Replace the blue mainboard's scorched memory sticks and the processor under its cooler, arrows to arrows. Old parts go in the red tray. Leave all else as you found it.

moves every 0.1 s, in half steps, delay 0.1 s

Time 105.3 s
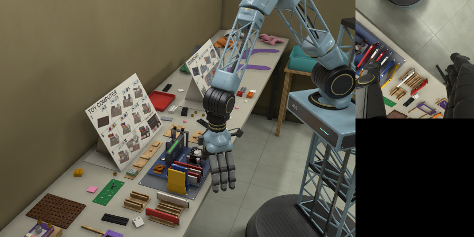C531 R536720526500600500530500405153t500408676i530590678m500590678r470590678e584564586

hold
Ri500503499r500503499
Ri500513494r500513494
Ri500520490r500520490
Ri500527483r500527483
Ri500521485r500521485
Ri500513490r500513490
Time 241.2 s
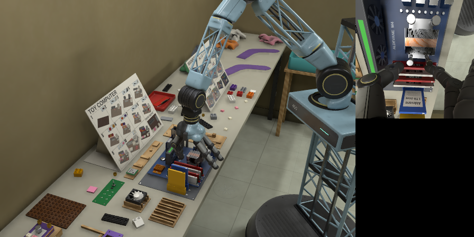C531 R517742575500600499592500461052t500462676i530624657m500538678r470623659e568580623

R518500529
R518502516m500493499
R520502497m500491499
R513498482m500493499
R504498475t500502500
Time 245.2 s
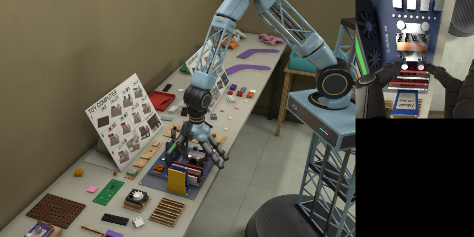C531 R522742574499600500592501461056t500457676i530624657m500536678r470623659e569577621

R518502479t500508499
R472502504t500509499
R426500529t500504500
R449500531t500500501
R501500518t500498500
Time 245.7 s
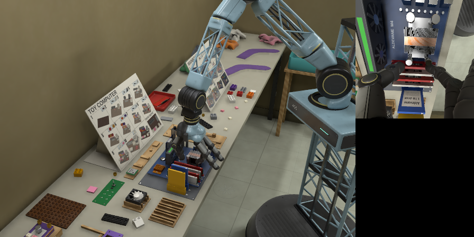C531 R514742576501600500592500461048t500464676i530624657m500535678r470623659e567581624

R525498506t500498500
R521500508
R518500516m500504501
R517500520
R517502510
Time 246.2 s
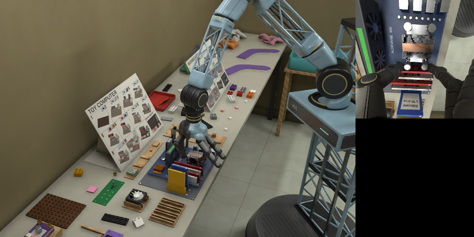C531 R519742579500600500592500461053t500462676i530624657m500539678r470623659e569578624

R518502496m500497500
R512500484
R504498478
R505500476
R512500477t500505500
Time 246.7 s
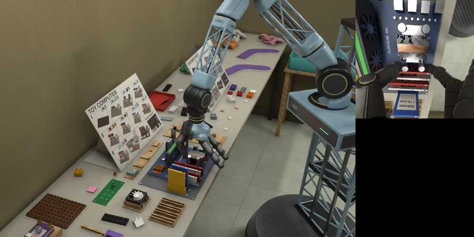C531 R521742576500600500592500461055t500457676i530624657m500536678r470623659e569578621

R522500474t500507499
R528502473t500509499
R519502484t500509499
hold
R500500500t500499500
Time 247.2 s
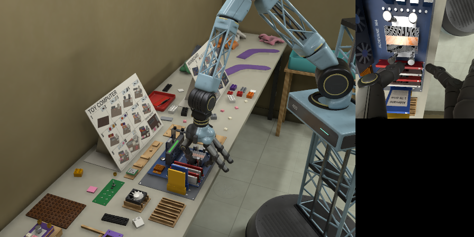C531 R525742571500600500592500462048t500465676i530624657m500536678r470623659e570576617

hold
hold
hold
Rt500499500
R500498500
R500492500
